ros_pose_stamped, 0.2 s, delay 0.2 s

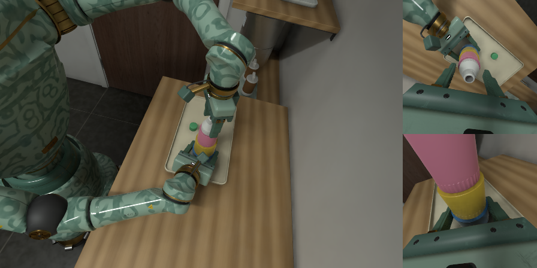R 605 167 38, 7 93 -36, 100 -7 1, 72. L 601 167 186, 0 -1 -100, -52 85 -1, 63. Base. Camera 637 -190 643, -8 56 -82, 93 34 14
right_pose: {position: {x: 0.6051, y: 0.1674, z: 0.0385}, orientation: {x: -0.599, y: -0.565, z: -0.417, w: 0.384}}
right_gripper: {position: 0.0718}
left_pose: {position: {x: 0.6014, y: 0.1668, z: 0.1859}, orientation: {x: -0.270, y: 0.963, z: -0.004, w: 0.000}}
left_gripper: {position: 0.0631}
base: {forward: 0.0000, left: 0.0000, turn_left: 0.000}

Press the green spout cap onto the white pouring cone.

right_pose: {position: {x: 0.6048, y: 0.1677, z: 0.0380}, orientation: {x: -0.599, y: -0.566, z: -0.417, w: 0.383}}
right_gripper: {position: 0.0629}
left_pose: {position: {x: 0.6013, y: 0.1860, z: 0.2343}, orientation: {x: -0.458, y: 0.885, z: -0.080, w: 0.028}}
base: {forward: -0.0002, left: -0.0001, turn_left: 0.000}
